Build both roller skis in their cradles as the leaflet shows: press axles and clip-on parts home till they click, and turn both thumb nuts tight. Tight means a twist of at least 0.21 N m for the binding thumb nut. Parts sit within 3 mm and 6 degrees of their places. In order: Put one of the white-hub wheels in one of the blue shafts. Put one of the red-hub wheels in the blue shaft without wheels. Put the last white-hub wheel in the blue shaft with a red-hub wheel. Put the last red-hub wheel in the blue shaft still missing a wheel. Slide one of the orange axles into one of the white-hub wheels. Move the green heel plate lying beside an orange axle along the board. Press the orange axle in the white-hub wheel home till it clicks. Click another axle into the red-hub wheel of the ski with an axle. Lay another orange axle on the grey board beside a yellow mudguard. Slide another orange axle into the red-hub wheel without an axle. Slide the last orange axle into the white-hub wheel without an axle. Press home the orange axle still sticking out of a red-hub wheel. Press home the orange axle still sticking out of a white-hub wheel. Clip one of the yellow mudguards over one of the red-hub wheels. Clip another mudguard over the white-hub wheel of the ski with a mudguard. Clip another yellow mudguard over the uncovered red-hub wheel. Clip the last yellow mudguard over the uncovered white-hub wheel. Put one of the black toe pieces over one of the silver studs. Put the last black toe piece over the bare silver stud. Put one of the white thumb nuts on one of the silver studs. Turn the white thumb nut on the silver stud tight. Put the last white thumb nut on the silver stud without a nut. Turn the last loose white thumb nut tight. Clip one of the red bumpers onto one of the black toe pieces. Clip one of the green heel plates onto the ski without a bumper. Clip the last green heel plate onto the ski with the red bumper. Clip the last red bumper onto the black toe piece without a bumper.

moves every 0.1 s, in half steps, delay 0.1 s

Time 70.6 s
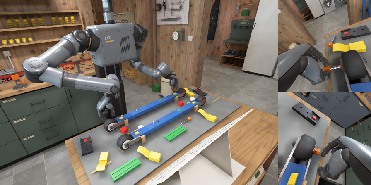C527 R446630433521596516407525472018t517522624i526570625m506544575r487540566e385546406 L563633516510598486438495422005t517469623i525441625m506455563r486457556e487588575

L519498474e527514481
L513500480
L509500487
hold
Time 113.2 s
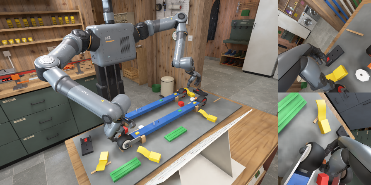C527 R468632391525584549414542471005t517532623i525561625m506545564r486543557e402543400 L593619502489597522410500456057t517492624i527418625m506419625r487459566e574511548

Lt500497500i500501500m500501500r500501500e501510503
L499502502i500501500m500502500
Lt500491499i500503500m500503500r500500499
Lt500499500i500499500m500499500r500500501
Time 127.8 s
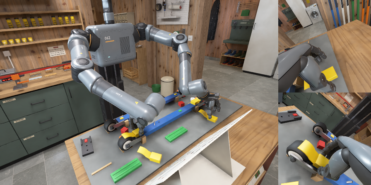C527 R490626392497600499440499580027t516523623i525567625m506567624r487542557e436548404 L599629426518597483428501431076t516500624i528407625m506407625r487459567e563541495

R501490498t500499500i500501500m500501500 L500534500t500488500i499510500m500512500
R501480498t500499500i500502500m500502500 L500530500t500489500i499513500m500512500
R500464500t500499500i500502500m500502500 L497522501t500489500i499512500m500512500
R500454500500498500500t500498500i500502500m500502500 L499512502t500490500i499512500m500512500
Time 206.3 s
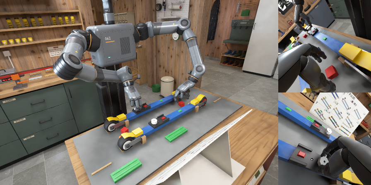C527 R489623441499600501533501406021t516528623i525566625m506565624r486543556e425544400 L566629469501600500594499534073t517498624i528409625m506408625r487460566e576520534

R502500501498552499500
R500500500500518500500
R500500500500502500500
hold
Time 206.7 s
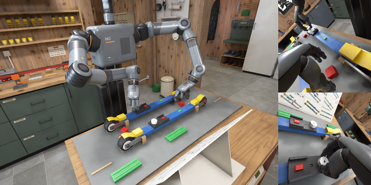C527 R489623441499600500491500400021t516528623i525566625m506565624r486543556e430553404 L566630469501600500594499534073t517498624i528409625m506408625r487460566e576520534

Rt505528489i499485495m500487494
Rt501510498i500495499m500495499
R500498500t500499500i500501500m500501500
Rt500499500i500501500
R500498500500492500500t500499500i500502500m500502500
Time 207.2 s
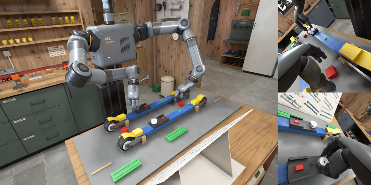C527 R489623441499600500491500400025t516526624i525568625m506566625r486543556e430553404 L565630469501600500594499533073t517498624i528409625m506408625r487460566e576520534

R502498501500456500500t500499500i500502500m500502500
R502498501500414500500t500495500i501505500m500505500r500499502e476424469
R499498502500394500500t500490500i501510500m500511499r500499505
R497500501502390501500t500492500i501507500r500499505e445406472
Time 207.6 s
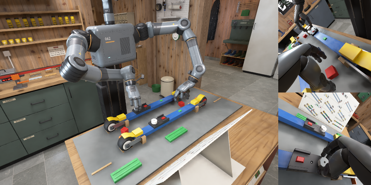C527 R489622441499600500533500406031t516523624i526571625m506570625r486543557e428545400 L565630469501600500594499533073t517498624i528409625m506408625r487460566e576520534

R497500501502390501500m500506500r500499505e440408480
R497498501503390499500m500501500r500499505
R499498502503390499500r500499505e445418497
R498500499503390499500m500499500r500499504
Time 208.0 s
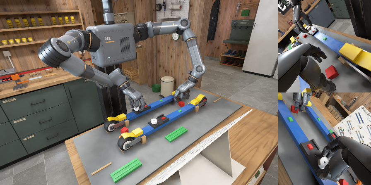C527 R489622441499600500591501459045t516516624i526577625m506578625r487541564e416526396 L565630469501600500594499533073t517498624i528409625m506408625r487460566e576520533

R498500499502388501500
R498500499502390501500
R501498498502390501500
R499500497503390502500
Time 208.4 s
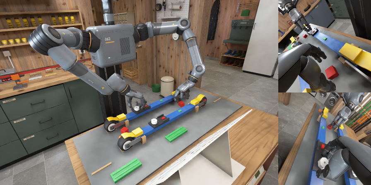C527 R489623442500600499592501539045t516516624i526577625m506577625r487540567e412514397 L565629469501600500594499533073t517498624i528409625m506408625r487460566e576520534

R501500498503390502500e555500500
R501498498502390501500
R501498498502390501500
R503500499501390503500
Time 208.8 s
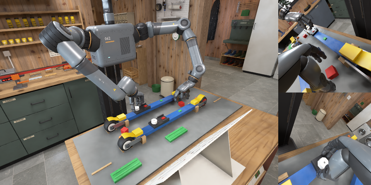C527 R488622441500600500535500594045t516516624i526577625m506577625r487540567e422513397 L565630469501600500594499533073t517498624i528409625m506408625r487460566e576520533

R503500499499390502500
R504498500499390502500
R504500500501390503500
R504500500499390502500
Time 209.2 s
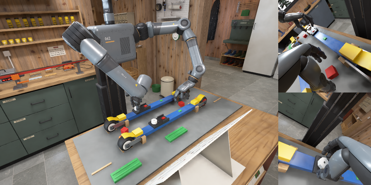C527 R488622441500600500456500590045t516516624i526577625m506577625r487540567e441514401 L565630469501600500594499533073t517498624i528409625m506408625r487460566e576520533

R503500502500390500500
R503498502499388502500
R503498504499388502500e570482555
R503500504500390500500
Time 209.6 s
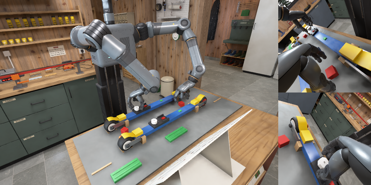C527 R488622440500600501404500528045t516516624i526577625m506577625r487540567e457514410 L565630469501600500594499533073t517498624i528409625m506408625r487460566e576520533

R503500504500390500500
R503500504500396500500e545468555
R503500504500426500500
R501500503497460501500
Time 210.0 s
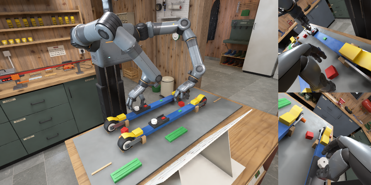C527 R489623441499600501411500454045t516516624i526577625m506577625r487540567e468508420 L565630469501600500594499533073t517498624i528409625m506408625r487460566e576520533

R502500501498484499500
R500500500
hold
hold
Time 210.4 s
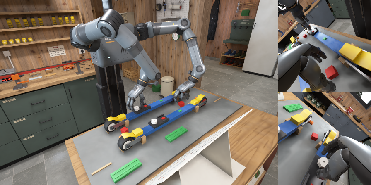C527 R489623441500600500417500444045t516516624i526577625m506577625r487540567e470505423 L565630469501600500594499533073t517498624i528409625m506408625r487460566e576520534

R502502501t500503500i500497500m500497500
R502502501502500501500t500509500i499491500m500492500
Rt500512500i499487500m500488500
Rt500512500i499487500m500488500
Rt500510500i499494500m500495500
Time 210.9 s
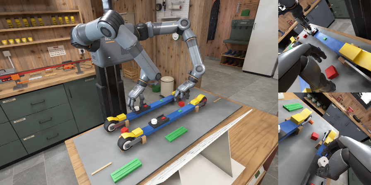C527 R489623441499600501417500444031t516523624i526570625m506570625r487540567e470506423 L565630469501600500594499533073t517498624i528409625m506408625r487460566e576520534

R500500500500508500500t501505499i500495499m500497499
R501502503500546500500t503520494i499489496m500491496r500500498
R499502502500586500500t505532486i499481493m500484492r500500497
R500502500500604500500t505536484i498479492m500482492
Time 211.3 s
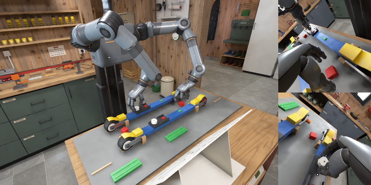C527 R489623441499600501410500456024t516527624i525567625m506567625r487540566e469507421 L565629469501600500594499533073t517498624i528409625m506408625r487460566e576520534

R498500499500610500500t505537484i498476492m500481492r500500497
R498500499500610500500t505536484r500500497
R497500501500610500500e439514453
R499500502500610500500r500500497
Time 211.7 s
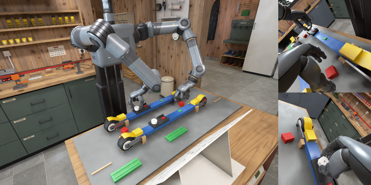C527 R489623441499600501406499534021t515528623i525566625m506565624r487540562e459514411 L565630469501600500594499533073t517498624i528409625m506408625r487460566e576520534

R499500502500608500500
R499502502499608497500t506535485i498479492m500483493r500500497
R499502502499608497500t506534486i498480492m500484493
R499500502501610498500t506532487i498480493r500501498
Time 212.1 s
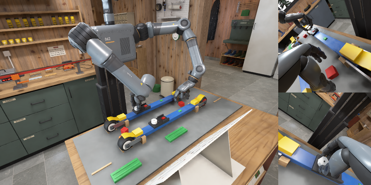C527 R489623441499600500460499592021t515528623i525566625m506565624r487540559e443515402 L565629469501600500594499533073t517498624i528409625m506408625r487460566e576520534

R501502503500610500500i498481493m500485493
R501502503500610500500m500485494
R501500503498608499500r500501499
R502500501498608499500t506534486
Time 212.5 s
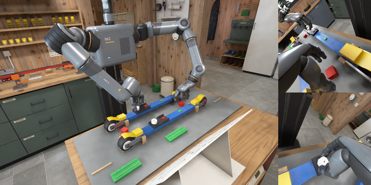C527 R489623441499600501540500592021t516527623i525565625m506564624r487541557e423514397 L565629469501600500594499533073t517498624i528409625m506408625r487460566e576520534

R502502501499610497500
R502502501499610497500
R501500503500608500500
R502502501499608502500
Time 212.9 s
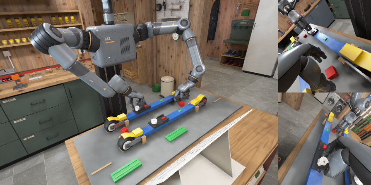C527 R489623441499600501594500533021t516527623i525565625m506564624r487542557e413514397 L565629469501600500594499533073t517498624i528409625m506408625r487460566e576520534

R502502501497608501500t505533487r500501500
R502502501497608501500e539574499
R502502501497608501500e557578504
R502502501497608501500
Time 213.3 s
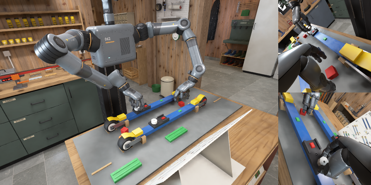C527 R489623441499600502589502454021t517527623i525565625m506564624r486543557e416525396 L565629469501600500594499534073t517498624i528409625m506408625r487460566e576520534

R502502501497608501500e564592521
R502502501497608501500
R502502501497602501500e548586533
R502502501497572501500
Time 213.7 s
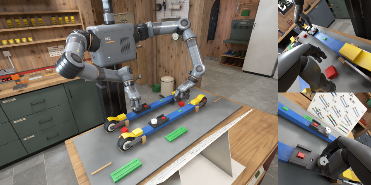C527 R489623441499600501528501404021t517527623i525565625m506564624r486543557e427543400 L565630469501600500594499534073t517498624i528409625m506408625r487460566e576520534

R502502501499536502500
R502500501500514500500
hold
hold
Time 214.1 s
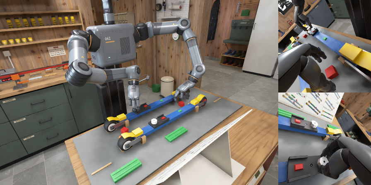C527 R489623441499600501493501400021t516527623i525565625m506564624r486543557e431552403 L565630469501600500594499534073t517498624i528409625m506408625r487460566e576520534

hold
hold
hold
R502502501
R503502502
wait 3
R502500501t502517495i499490497m500493497
Rt501500500i500499500m500499500
R502498501t500499500i500501500m500501500
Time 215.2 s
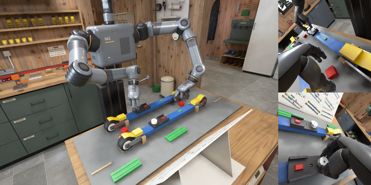C527 R489623441499600501493500400022t516527623i525566625m506565625r486543557e431552404 L565629469501600500594499533073t517498624i528409625m506408625r487460566e576520533

R502498501500492500500t500499500i500501500m500501500
R502498501500454500500t500499500i500502500m500502500
R502498501501414498500t500498500i500502500m500502500e474426469
R502500501501394498500t500493499i501508499m500508499r500499504
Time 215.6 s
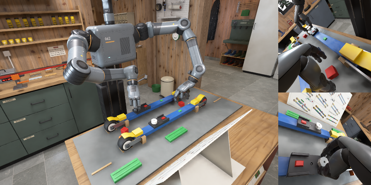C527 R489623441499600500515500401027t516524624i525568625m506567625r486543557e430549402 L565630469501600500594499533073t517498624i528409625m506408625r487460566e576520534

R499500502502390501500t500491500i501509499m500512499r500499505e447408473
R497498501502388501500t500493500m500509500r500499505e440404480
R497498501503390499500t500497500m500504500r500499505
R497500501503390499500r500499505e441422495
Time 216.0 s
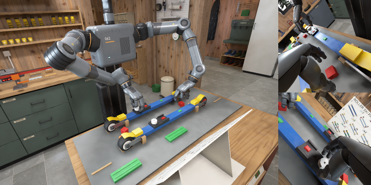C527 R490623442499600500583501444045t516516624i526577624m506578625r487542562e421530397 L565629469501600500594499534073t517498624i528409625m506408625r487460566e576520534

R498500499503390499500m500499500r500499504
R499500497503390499500
R499500497502390501500
R499500497502390501500
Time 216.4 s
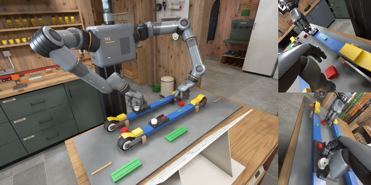C527 R489623442499600500598501521045t516516623i526578624m506577625r487541566e412516397 L565629469501600500594499533073t517498624i528409625m506408625r487460566e576520534

R499498497502390501500
R502498497502390501500e552502501
R502500497502390501500
R502500497502390501500
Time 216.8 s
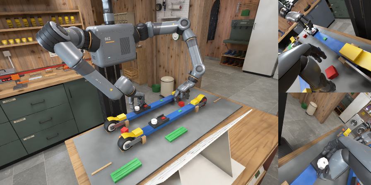C527 R489623441500600500551500586045t516516623i526578624m506577625r487541566e419513397 L565629469501600500594499533073t517498624i528409625m506408625r487460566e576520534

R503500499501392503500
R504500500501390503500
R504498500501390503500
R506498501502390501500
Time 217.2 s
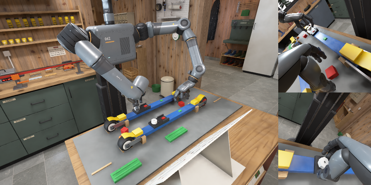C527 R488623441500600501472499596045t516516623i526578624m506577625r487541566e436515400 L565630469501600500594499533073t517498624i528409625m506408625r487460566e576520534

R503500502500390500500e591492546
R503500502500392500500
R503498502499390502500
R504500505499390502500
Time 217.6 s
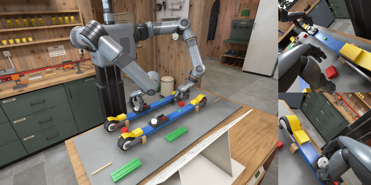C527 R489623441500600502411499546045t516516623i526578624m506577625r487541566e455514408 L565630469501600500594499533073t517498624i528409625m506408625r487460566e576520534

R504500505500392500500
R503500504500398500500
R503500504500410500500
R503500504500446500500e526480532
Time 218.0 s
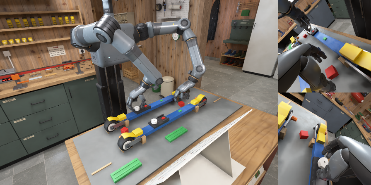C527 R489623441499600501404499471045t516516623i526578624m506577625r487541566e466510418 L565630469501600500594499533073t517498624i528409625m506408625r487460566e576520534

hold
R501500503500498500500
hold
hold
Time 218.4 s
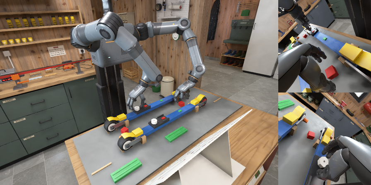C527 R489623441499600501410499456045t516516623i526578624m506577625r487541566e469508422 L565630469501600500594499533073t517498624i528409625m506408625r487460566e576520534

hold
hold
R497500501
hold
hold
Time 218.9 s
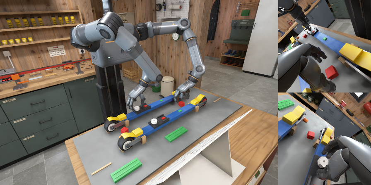C527 R489623441499600501410499456045t516516623i526578624m506577625r487541566e469508422 L565629469501600500594499533073t517498624i528409625m506408625r487460566e576520533

hold
R498500499499500497500t500505500i500495500m500494500
R499502497t500511500i499489500m500489500
Rt500512500i499489500m500488500
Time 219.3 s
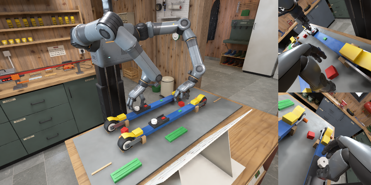C527 R489623441500600501410500456040t516518623i526575624m506574625r487541566e469507422 L565630469501600500594499533073t517498624i528409625m506408625r487460566e576520533

Rt500510500i499489500m500489500
Rt500499500i500496500m500495500
R499500502500508500500t501499500i500501500m500498499
R499502502501544498500t502514496i500495498m500493496r500500499
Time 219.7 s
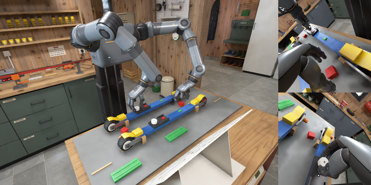C527 R489623441500600501410500457025t516524624i525566625m506566626r487541566e469507421 L565629469501600500594499533073t517498624i528409625m506408625r487460566e576520534

R500502500501586498500t503529491i499488496m500486494r500500497
R500500500500606500500t504538484i498481493m500481491
R498500499500610500500t504536485r500500497
R498500499501610498500m500480491r500500497
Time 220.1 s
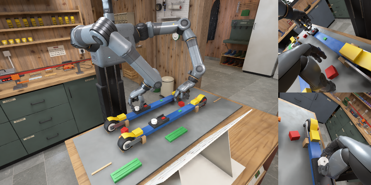C527 R489623441500600500402500517021t517528623i525565624m506566625r487541564e463512415 L565630469501600500594499533073t517498624i528409625m506408625r487460566e576520534

R497500501501604498500
R499500502503578499500r500500497e448508466
R500500500503552499500r500500497
R500500500500538500500
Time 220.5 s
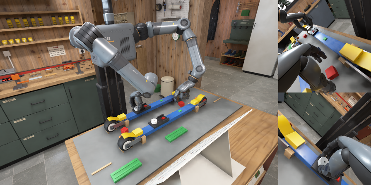C527 R489623441500600501434499575021t516528623i525565624m506566625r487541560e450515405 L565629469501600500594499533073t517498624i528409625m506408625r487460566e576520533

R499500502500536500500r500501498
R500500500501536498500
R500500500501542498500
R501500503500566500500r500501499
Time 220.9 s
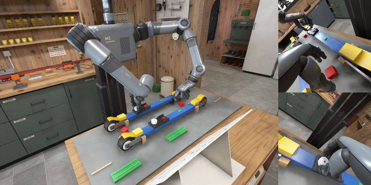C527 R489623441500600501457500590021t516528623i525565624m506566625r487542558e444516402 L565630469501600500594499533073t517498624i528409625m506408625r487460566e576520533

R501500503500592500500
R499500502501608498500
R500500500501610498500
R500500500501610498500
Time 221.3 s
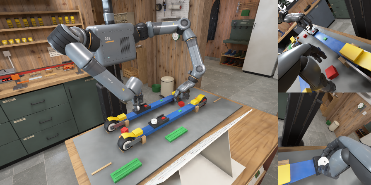C527 R489623441500600500524500597021t516528623i525565624m506566625r486542557e428515398 L565629469501600500594499533073t517498624i528409625m506408625r487460566e576520533

R502500501501604498500
R500500500501580498500
R501500498500552500500
R501500498500538500500
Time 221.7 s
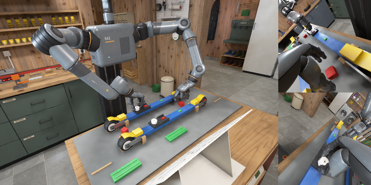C527 R489623441500600501579499561021t516528623i525565624m506566625r486542557e414514397 L565629469501600500594499534073t517498624i528409625m506408625r487460566e576520533

R501500498500536500500
R501500498498536499500
R501500498498540499500
R503500499501566498500
